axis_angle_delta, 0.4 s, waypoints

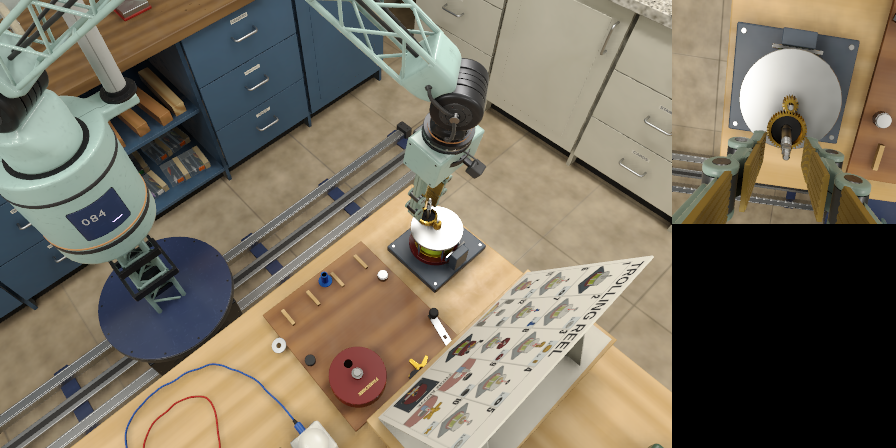R 695 551 139, -12 0 -99, 1 -100 0, 40. Camera 1101 30 1056, -45 31 -83, 65 75 -7

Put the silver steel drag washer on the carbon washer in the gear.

position: -0.1 -1.1 5.8; rotation: 0.10 -0.10 0.99 5.0
